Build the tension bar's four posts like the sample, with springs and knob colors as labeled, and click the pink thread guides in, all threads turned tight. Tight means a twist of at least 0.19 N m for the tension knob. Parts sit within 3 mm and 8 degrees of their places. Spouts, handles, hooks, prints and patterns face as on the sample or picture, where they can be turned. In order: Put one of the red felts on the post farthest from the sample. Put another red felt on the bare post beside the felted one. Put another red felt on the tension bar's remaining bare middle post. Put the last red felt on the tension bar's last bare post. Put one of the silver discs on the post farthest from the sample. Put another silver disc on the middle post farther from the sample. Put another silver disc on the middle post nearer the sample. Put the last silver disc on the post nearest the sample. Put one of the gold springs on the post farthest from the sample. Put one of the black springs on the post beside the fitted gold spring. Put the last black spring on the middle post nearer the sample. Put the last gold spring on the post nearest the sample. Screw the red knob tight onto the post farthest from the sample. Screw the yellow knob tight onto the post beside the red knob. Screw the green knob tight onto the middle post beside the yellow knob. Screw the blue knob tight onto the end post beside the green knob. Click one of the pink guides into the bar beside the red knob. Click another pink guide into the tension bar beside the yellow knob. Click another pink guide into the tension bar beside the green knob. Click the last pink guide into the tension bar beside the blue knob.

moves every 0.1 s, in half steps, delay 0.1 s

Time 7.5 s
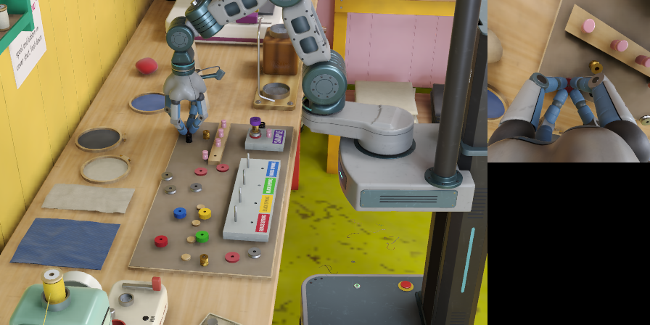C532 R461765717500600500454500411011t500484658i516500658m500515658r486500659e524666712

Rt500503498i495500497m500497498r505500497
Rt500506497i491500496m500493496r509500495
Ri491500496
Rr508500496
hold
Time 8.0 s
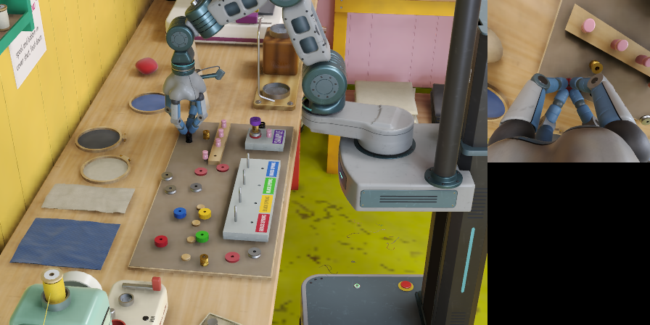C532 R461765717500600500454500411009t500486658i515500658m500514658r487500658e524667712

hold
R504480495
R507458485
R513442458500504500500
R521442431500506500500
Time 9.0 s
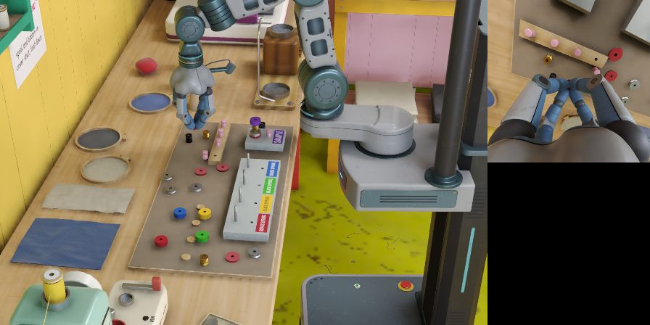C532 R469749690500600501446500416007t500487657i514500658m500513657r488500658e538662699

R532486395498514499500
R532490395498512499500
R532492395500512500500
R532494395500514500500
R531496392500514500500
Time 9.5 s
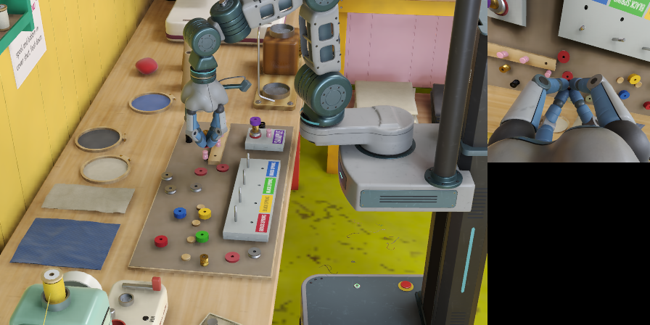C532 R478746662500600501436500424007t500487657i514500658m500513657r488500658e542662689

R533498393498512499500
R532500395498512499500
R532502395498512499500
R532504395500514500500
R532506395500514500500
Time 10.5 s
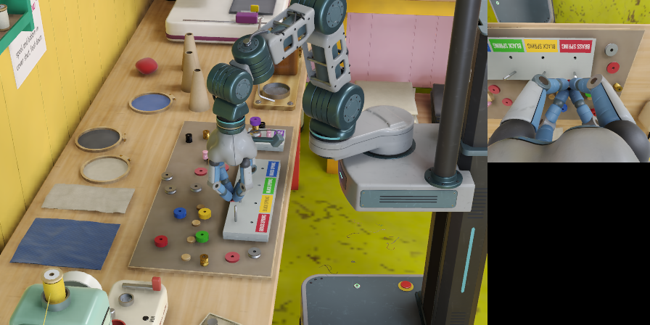C532 R493749611500600500420501439007t500487657i514500658m500513657r488500658e539664663

hold
hold
hold
R500502500
R503506497
R504508495
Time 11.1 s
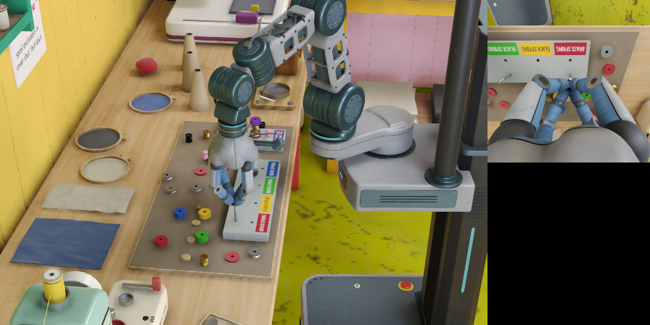C532 R493749611500600500420500439007t500487657i514500658m500513657r488500658e539664662

R503508497
R501508498t500502499i496500498m500496498r504500498
Rt500501500i499500500m500499500r501500500
R500502500t500498500i502500500m500502500r498500500
Rt500498500i502500500m500502500r498500500
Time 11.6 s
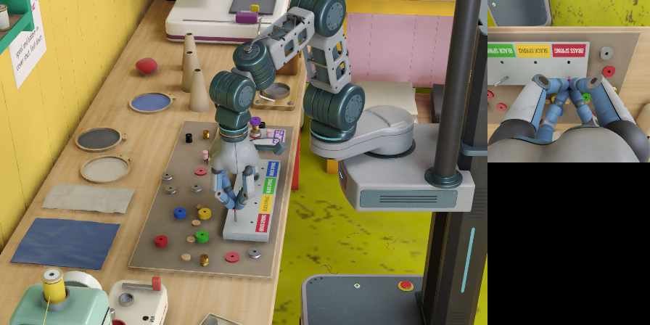C532 R494751610500600500420500439008t500486658i514500658m500513658r487500658e539665662

hold
hold
Rr498500500
hold
R500502500r499500500
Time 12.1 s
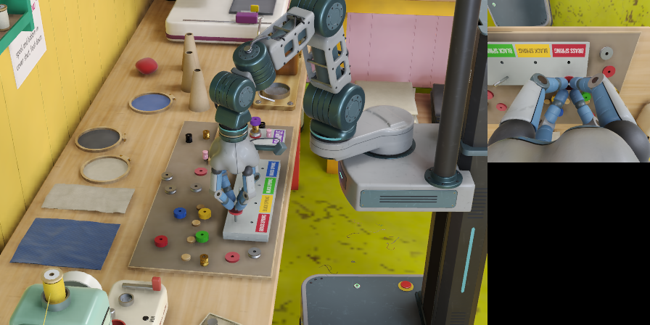C532 R494751610500600500420500439012t500485658i516500658m500515658r485500658e539665662

R500506500
R500508500i499500500
R500510500
R499510502
R499510502
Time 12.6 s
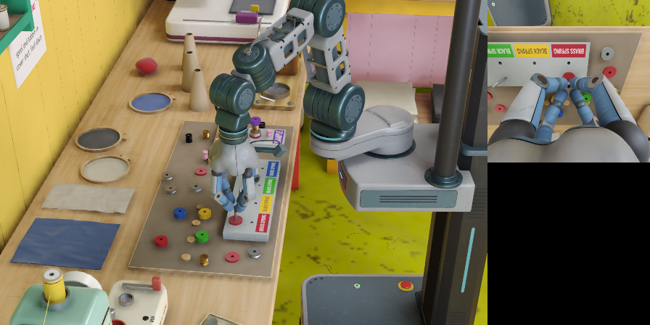C532 R494753610500600500420500439012t500485658i515500658m500515658r484500658e539665661

R500510500
R500510500
R500510500
R500512500
R502512501
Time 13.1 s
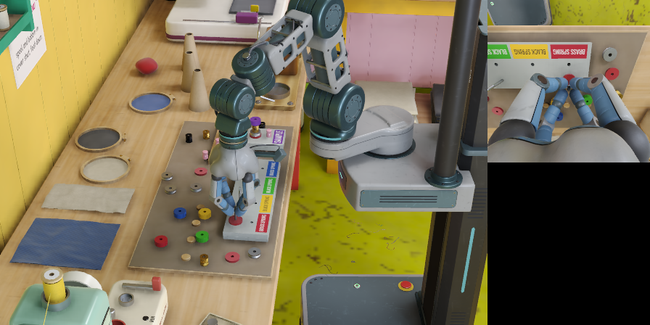C532 R493755610500600500420500439012t500485658i515500658m500515658r484500658e538665661

R502510501
R500510500
R500510500
R500510500
R500510500
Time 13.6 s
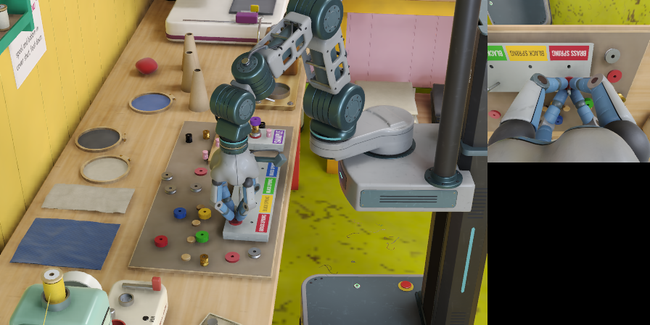C532 R494759610500600500420500439012t500485658i515500658m500515658r484500658e537666660

R500510500
hold
hold
R499500502t500498500i502500500m500503501r498500500
R499496502t500496500i504500500m500506501r496500500
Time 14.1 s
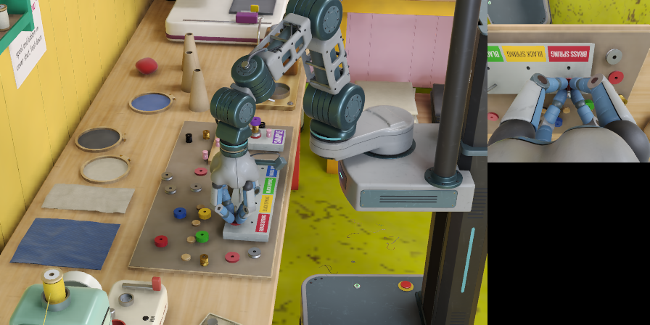C532 R494760610500600500420500439011t500485658i515500658m500515657r484500658e537666660

R500478500m500507501
R501456498t500495500i505500500m500506500r495500500
R500436494t500495500i506500500m500505500r495500500
R499430483
R496452453
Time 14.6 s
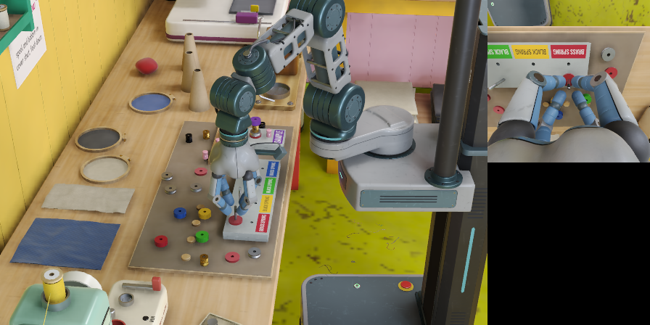C532 R494750609500600500420500439026t500478658i522500658m500523658r478500658e539665661

R494482425
R494504410
R495512413
R497512428
R496510446
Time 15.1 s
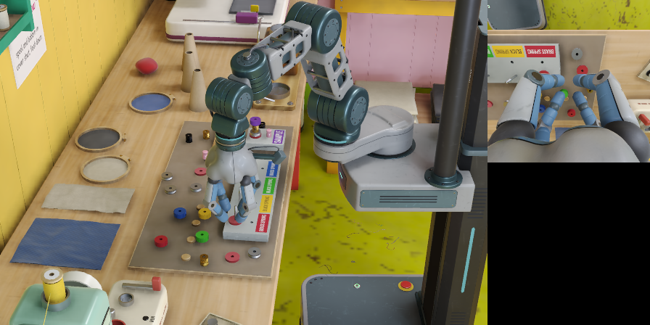C532 R492747590501600500421501439029t500476658i524500658m500524658r477500658e535671645

R498506472499500502500
hold
hold
hold
hold
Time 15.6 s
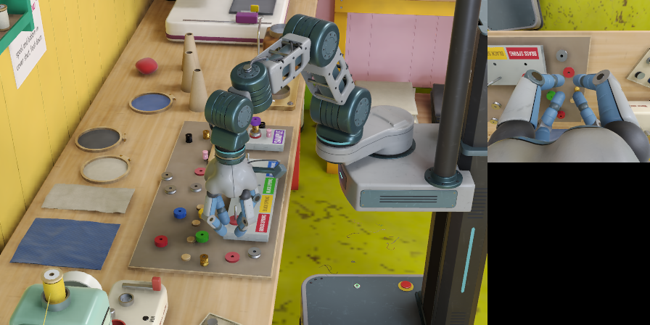C532 R492748584500600500420500439029t500476658i524500658m500524658r477500658e534673642

R500526500
R499554502
R497572501
R499570502
R500556500
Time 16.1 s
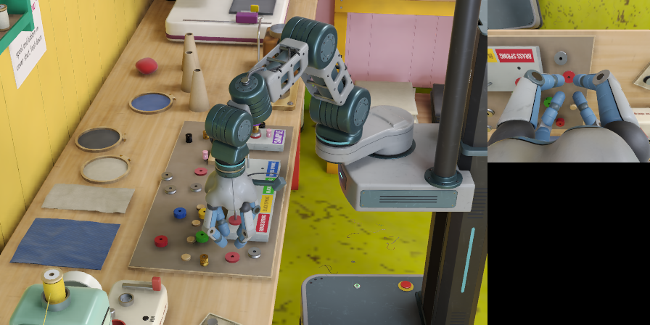C532 R492759584500600500420500439029t500476658i524500658m500524658r477500658e532675640

R500536500
R502516501
R502504501
hold
Rt500505500i494500500m500493500r506500500
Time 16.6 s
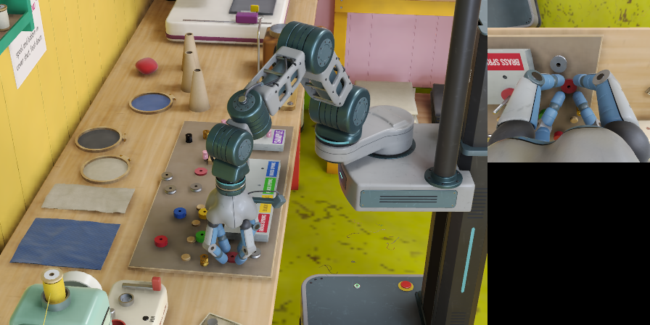C532 R492766584500600500420500439029t500476658i524500658m500524658r477500658e532676639

hold
Rt500505500i494500500r506500500
Rt500505499i493500499m500493499r506500499
Rt500506500i493500499m500499499r506500499
Ri493500499r506500499
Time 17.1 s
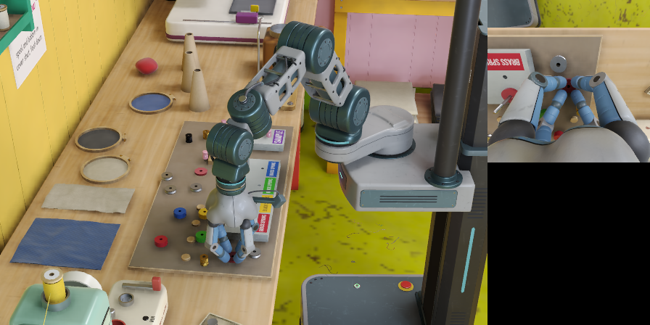C532 R492766584500600500420500439015t500483657i517500658m500517658r484500658e532675639

Rt500499500i494500500r501500500
Rt500502498i496500498m500495498r504500498
Rt500504497i494500496m500492497r507500496
Rt500504498
hold
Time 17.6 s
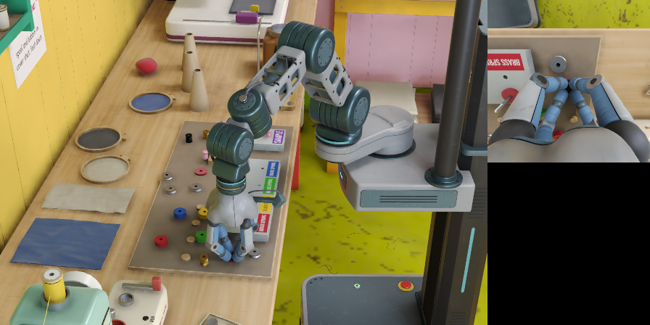C532 R492766584500600500421500439009t500486657i513500657m500514656r486500657e532676639

hold
R499482504
R501460511
R503440532
R506434556
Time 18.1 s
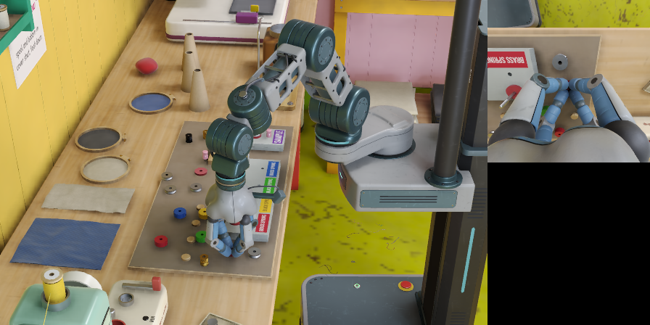C532 R492760586500600500420500439009t500486656i513500657m500514656r487500657e533673643

R508440576
R508452588
R508464595
R509474599
R511484602
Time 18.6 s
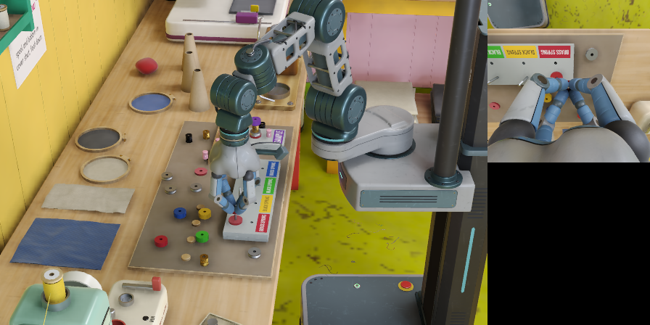C532 R494747607499600499420499439009t500486656i513500657m500514656r487500657e541664663

R509496599
R507510580
R504520554
R502516526
hold
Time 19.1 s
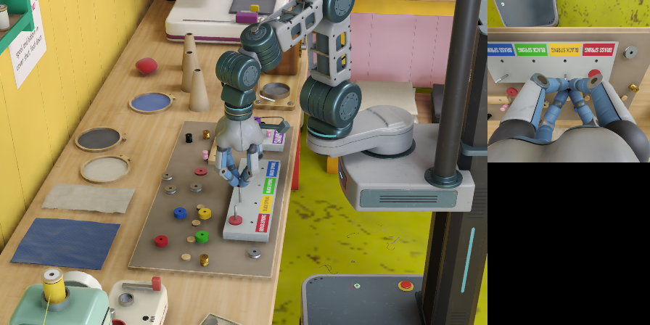C532 R496749628500600500420500439009t500486656i513500657m500514656r487500657e546662676

hold
hold
R500502500
R500504500
R500508500
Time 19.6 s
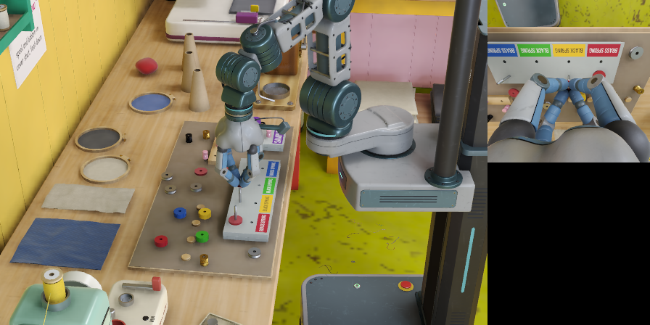C532 R496749628500600500420500439009t500486656i513500657m500514656r487500657e546662676

R500508500
R500508500i496500498r504500498
R500504500t500499500i499500499m500499499r501500499
Rt500497501i503500500m500503501r497500500
Rt500497501i504500501m500504501r496500501
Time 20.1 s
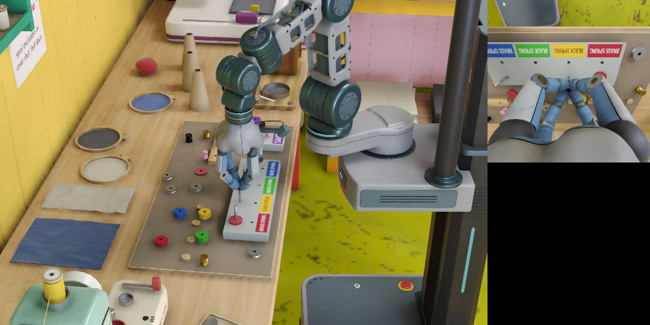C532 R496751628500600500420500439009t500485657i513500657m500514656r486500657e545662675

R500502500i504500501
R500506500
R500510500i501500500
R500510500
R500510500
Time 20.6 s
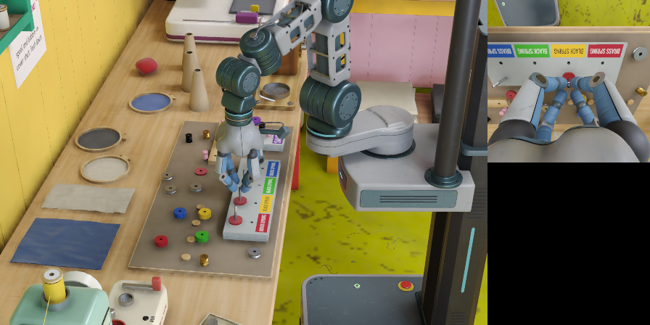C532 R496752628500600500420500439015t500483657i517500658m500517657r483500658e545662675

R500510500
R500510500
R500510500
R499512502
R499512502
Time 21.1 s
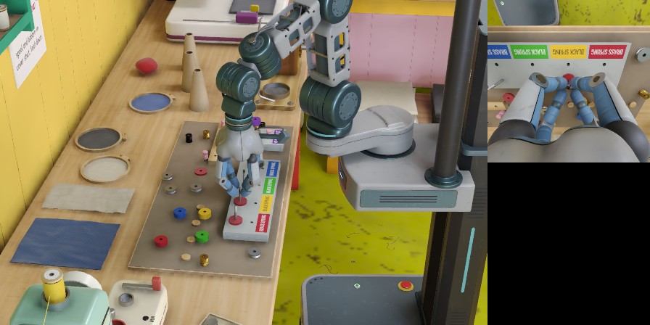C532 R496755628500600500420500439016t500483657i517500657m500518657r483500658e544662674

R500510500
R500510500
R500510500
R500510500
R500510500
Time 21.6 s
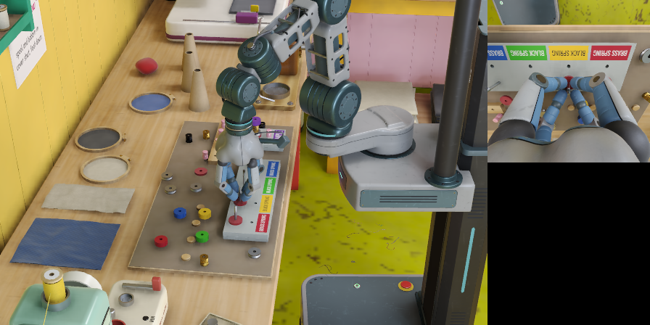C532 R496758628500600500420500439016t500483657i517500657m500518657r483500658e543662673

R502510501
R502508501
R500504500
hold
hold
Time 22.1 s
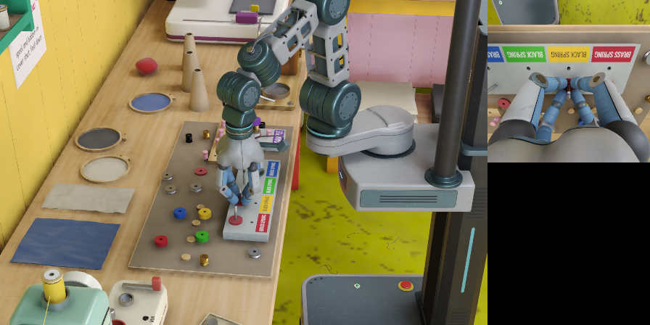C532 R496760628500600500420500439016t500483657i517500657m500518657r483500658e542663673

hold
Rt500495500i505500500m500504500r496500500
R500492500
R500468500i504500500
R499444504t500497500i504500500m500504500r496500500
R490426520
R475420540t500498500i502500500
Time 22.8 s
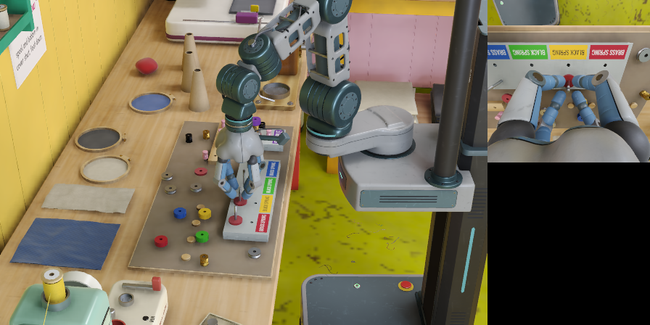C532 R496752628500600500421500439026t500477657i523500657m500522657r478500658e545662677

R458440567
R448468587
R443490596
R441502597
R441514595
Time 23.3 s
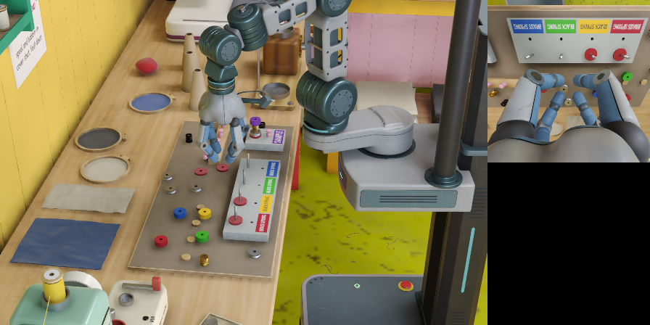C532 R484741648500600500421500439029t500476657i524500657m500524657r476500658e544662686

R445524592
R456530574
R470528551
R484518524
R495508509
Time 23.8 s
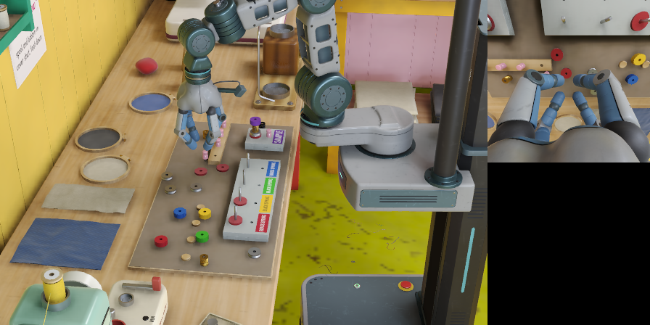C532 R472747667500600500420500439029t500476657i524500657m500524657r476500658e537662691

hold
hold
R501526498
R501554498
R500570500
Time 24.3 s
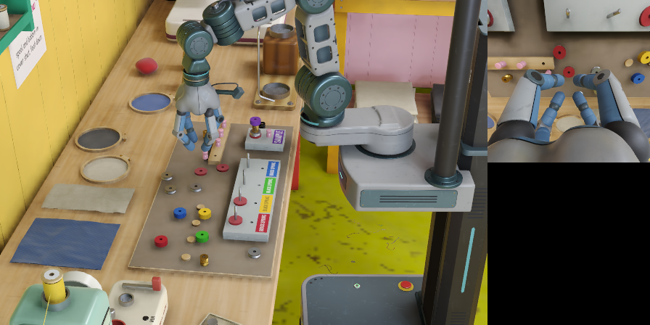C532 R472751668500600500420500439029t500476657i524500657m500524657r476500658e536663690

R500570500
R500556500
R500536500
R502516501
hold
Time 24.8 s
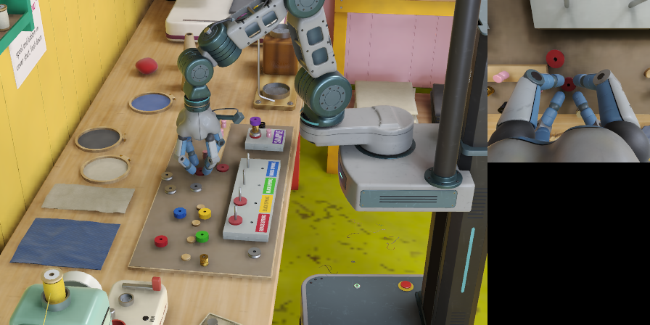C532 R472766668500600500420500439029t500476657i524500657m500524657r476500658e531664688

hold
Rt500505500i495500500m500495500r506500500
hold
Rt500505500i495500500m500495500r506500500
Rt500505500i495500500m500495500r506500500
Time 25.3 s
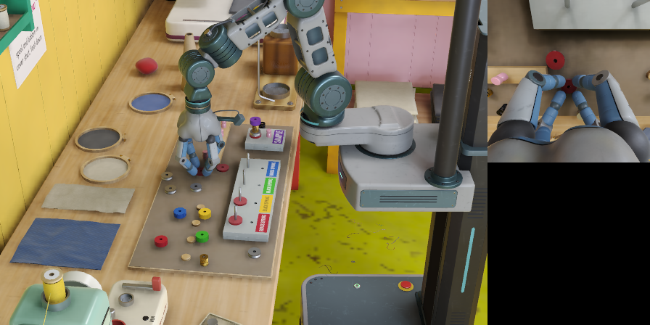C532 R472766668500600500420500439021t500480657i520500658m500520658r481500658e531664689

Rt500505500i495500500m500495500r506500500
Rt500505500i495500500m500495500r506500500
Rt500505500i495500500m500495500r506500499
Rt500501500i499500500m500499500
Rt500503498i494500497m500495497r506500497
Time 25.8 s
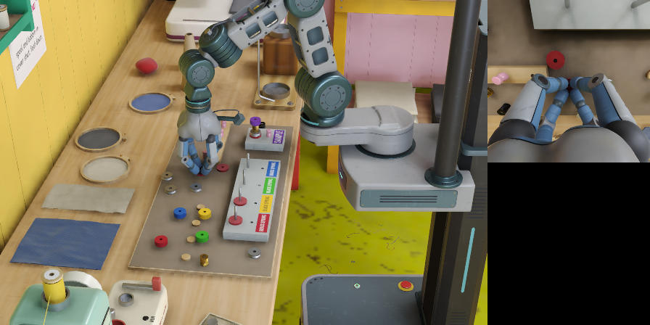C532 R472765668500600500420500439011t500485658i516500659m500516658r486500659e531664689

Rt500504497i493500496m500493496r507500496
hold
hold
hold
R506486495
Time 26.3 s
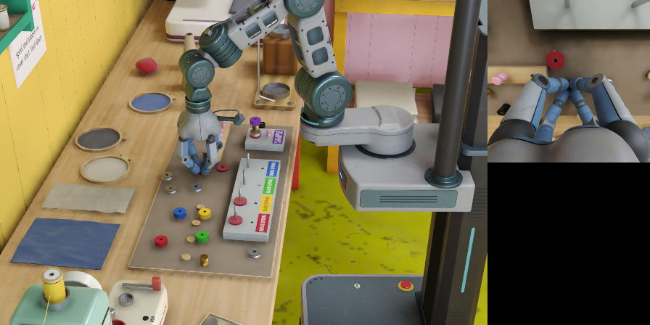C532 R472766668500600500420500439008t500487657i515500658m500514657r488500658e531664689

R514470488
R532458472
R550454459
R563454450
R567456445
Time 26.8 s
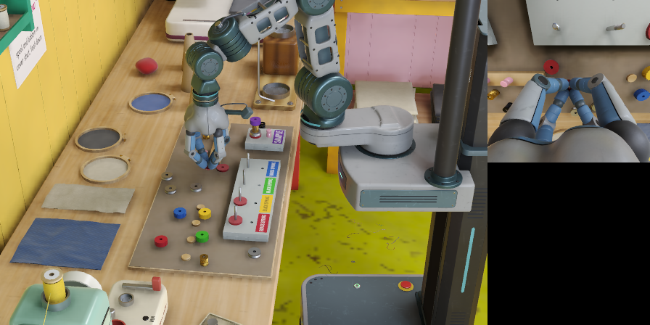C532 R480757661499600500420500439008t500487657i515500658m500514657r488500658e542662689

R568462443
R567468445
R558480455
R541492469
R520500483
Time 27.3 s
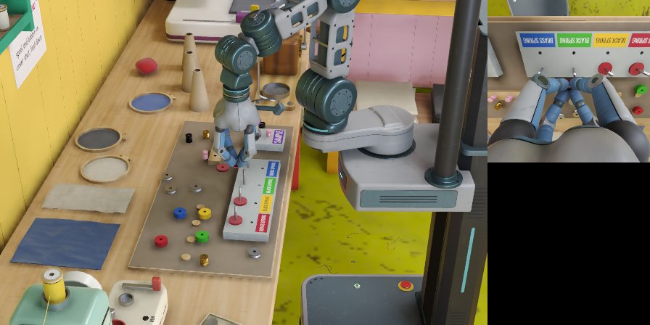C532 R497748648499600500420500439008t500487657i515500658m500514657r488500658e553662689

hold
hold
hold
R500502500
R500506500
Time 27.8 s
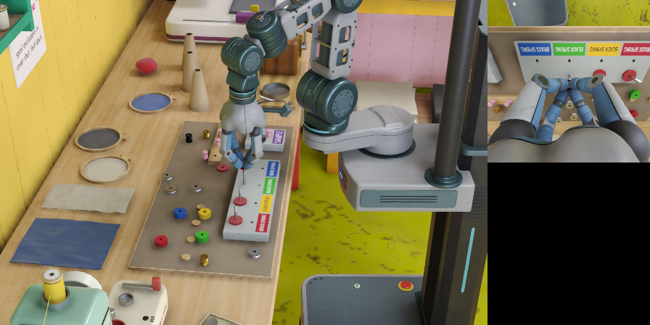C532 R498749646500600500420500439008t500487657i515500658m500514657r488500658e553662688

R500510500
R500510500
R500506500t500502499m500496498r505500497
R500504500t500500499i497500499m500498499r502500499
Rt500498500i500500499m500501500r498500499
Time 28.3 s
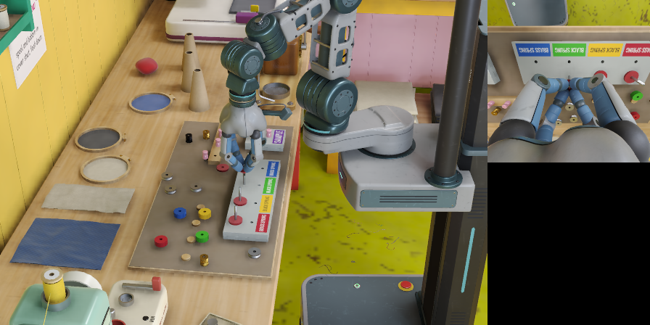C532 R498751646500600500420500439008t500487657i515500658m500514657r487500657e552662688

Rt500497501i501500500m500502501r497500500
R500502500m500502500r497500500
R500506500i501500500
R500510500m500501500
R502510501
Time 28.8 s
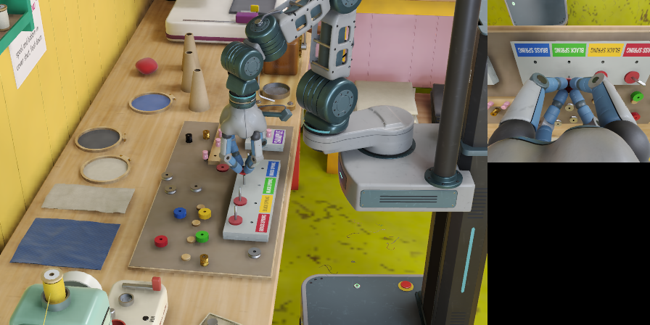C532 R498752646500600500420500439013t500484658i516500657m500516657r484500657e552662688

R502510501
R500510500
R498510499
R499510502
R499510502
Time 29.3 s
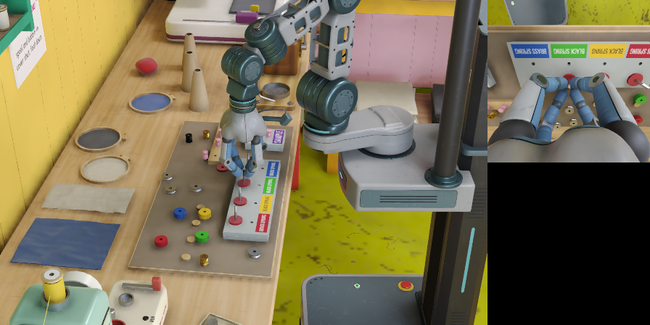C532 R498754646500600500420500439013t500484658i516500657m500516657r484500657e551662687

R500512500
R500512500
R500510500
R500510500
R500510500
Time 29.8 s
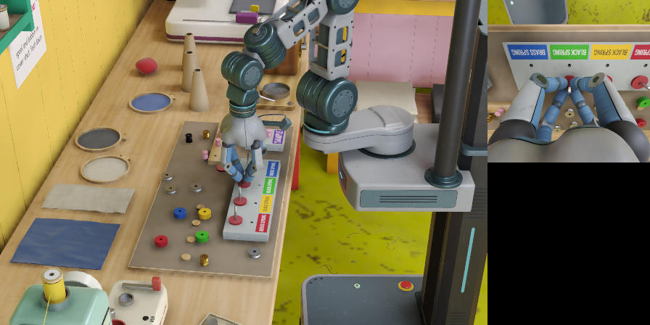C532 R498757646500600500420500439013t500484658i516500657m500516657r484500657e550662686

R500510500
R502510501
R500508500
R500504500
hold
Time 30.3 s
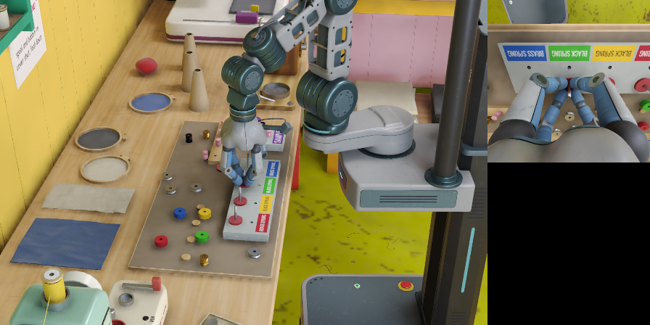C532 R498760646500600500420500439013t500484658i516500657m500516657r484500657e549662685

hold
R500498500t500496500i505500501m500505500r496500500
R500494500i506500501
R500474500i505500500m500504500r496500500
R499452502500496500500t500495500i505500500m500505500r495500500
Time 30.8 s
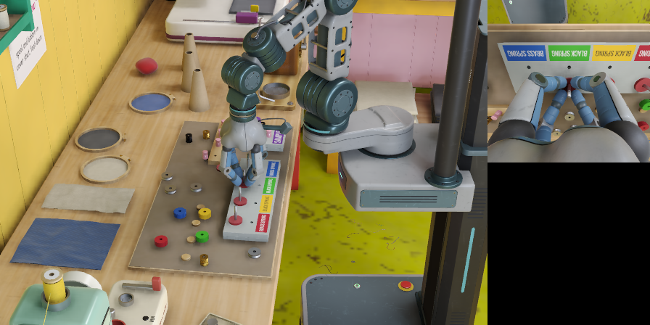C532 R498759646500600500420500439021t500480658i520500658m500520657r481500657e550662686

R498430508500484500500
R490422520501470498500i502500500
R475444547501456498500
R461480574501446498500r499500500
R455506586500442500500
